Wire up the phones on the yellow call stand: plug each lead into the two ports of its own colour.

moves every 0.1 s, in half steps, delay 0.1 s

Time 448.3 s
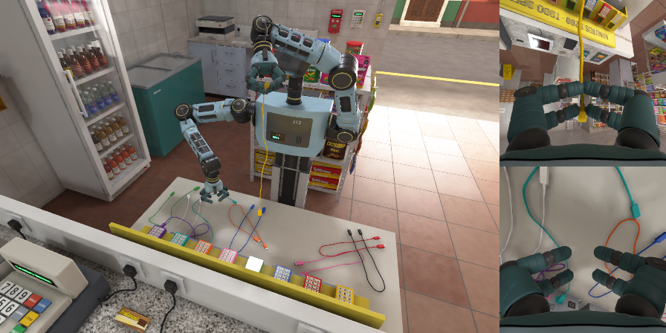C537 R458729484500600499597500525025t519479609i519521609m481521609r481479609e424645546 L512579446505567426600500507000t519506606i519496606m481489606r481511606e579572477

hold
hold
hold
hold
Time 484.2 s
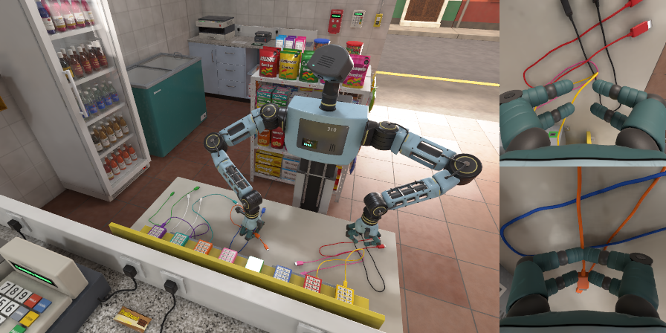C537 R502742447501600499563500577000t519496606i519505606m481514606r481488607e461659507 L614729422500600500594500465022t519519609i519481609m481481610r481518610e683641430

R484306515495504495500
R483298517495504493500
R483294517494504491500
R483294517494504489500e487424549
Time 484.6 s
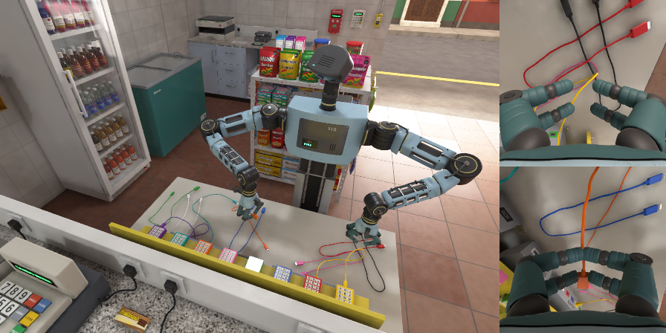C537 R499711450504600495565501576000t519496606i519505606m481514606r481488607e456647517 L614729422500600500594500465022t519519609i519481609m481481610r481518610e683641430

R483292519494506489500
R483292519492506489500
R484292521492506487500
R483294519487506484500
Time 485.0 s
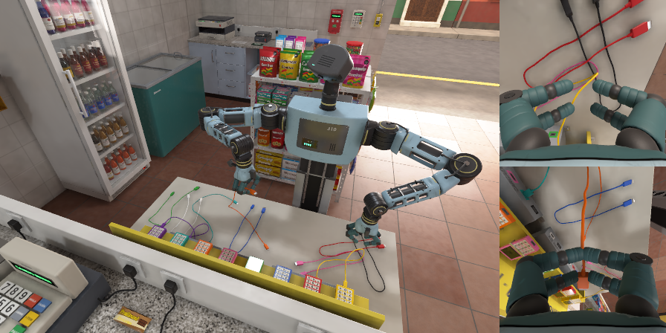C537 R496677452510599490568501573000t519496606i519505606m481514606r481488607e455636524 L614729422500600500594500465022t519519609i519481609m481481610r481518610e682640430

R483294519484506480500
R483296519479506475500
R483296519475506472500
R483296519472508470500e503464493
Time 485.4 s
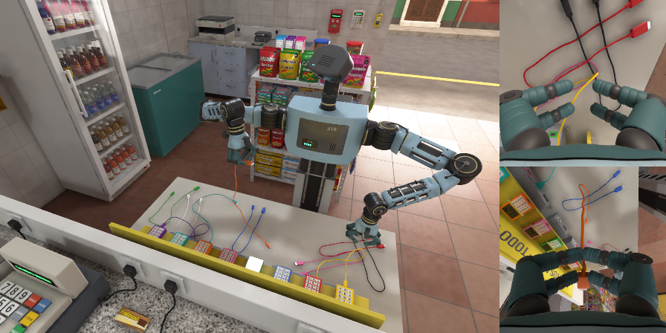C537 R493644454521595478571501570000t519496606i519505606m481514606r481488607e455631526 L614729422500600500594500465022t519519609i519481609m481481610r481518610e682640430

R485294519470508469500e503460483
R485294517468508467500
R487296517464508468500
R487302517464508468500
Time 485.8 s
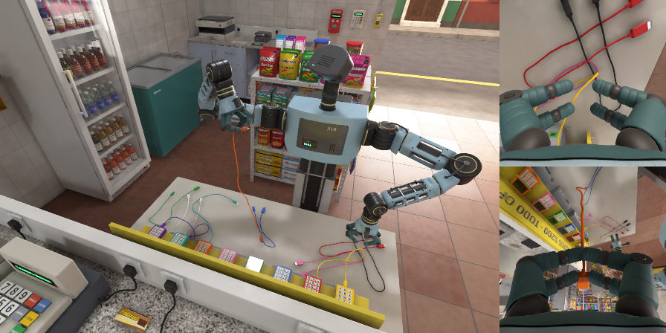C537 R491611456535585461574500567000t519496606i519505606m481514606r481488607e456624522 L614729422500600500594500465022t519519609i519481609m481481610r481518610e683641430

R489314516464508468500
R490346514469506473500
R494382511476506480500e513460479
R497424507483504487500e510472486
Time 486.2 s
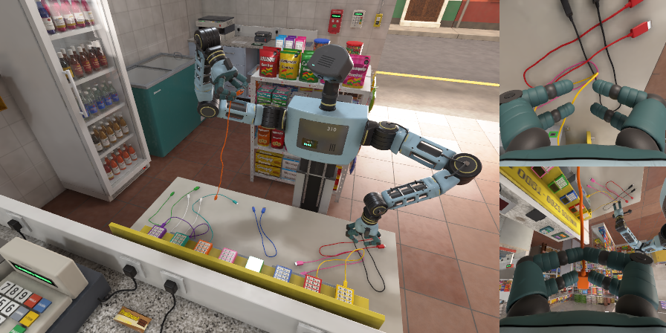C537 R489585458545571446577500564000t519496606i519505606m481514606r481488607e458616515 L614729422500600500594500465022t519519609i519481609m481481610r481518610e683641430

R501456504e506484497
Re503494495
hold
hold
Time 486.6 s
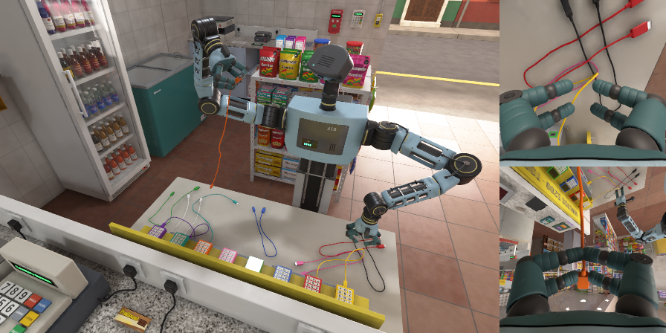C537 R489579458547567443578500563000t519496606i519505606m481514606r481488607e459614515 L614729422500600500594500465022t519519609i519481609m481481610r481518610e683641430

hold
R501498504
hold
hold
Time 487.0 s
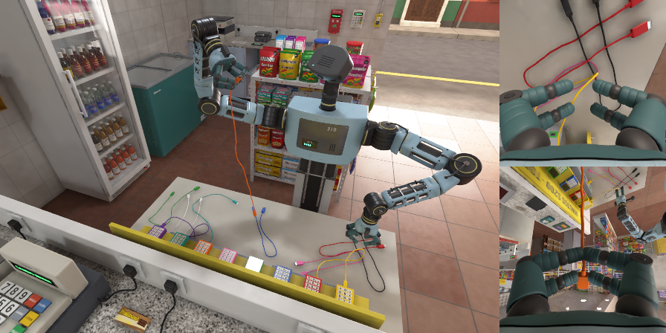C537 R489579458547567442578500563000t519496606i519505606m481513606r481488607e459614515 L614729422500600500594500465022t519519609i519481609m481481610r481518610e683641430

hold
hold
hold
hold
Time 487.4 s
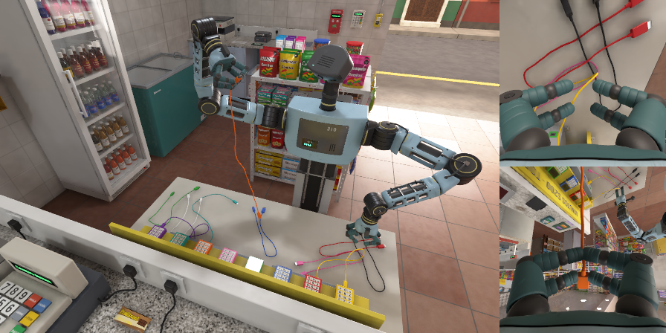C537 R489579458547567442578500563000t519496606i519505606m481513606r481488607e459614515 L614729422500600500594500465022t519519609i519481609m481481610r481518610e683641430

hold
hold
hold
hold
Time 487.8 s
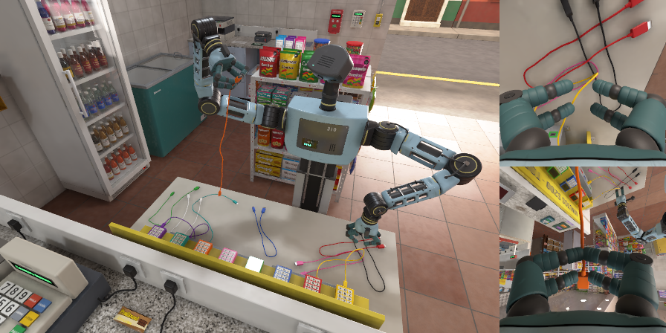C537 R489579458547567442578500563000t519496606i519505606m481514606r481488607e459614515 L614729422500600500594500465022t519519609i519481609m481481610r481518610e683641430

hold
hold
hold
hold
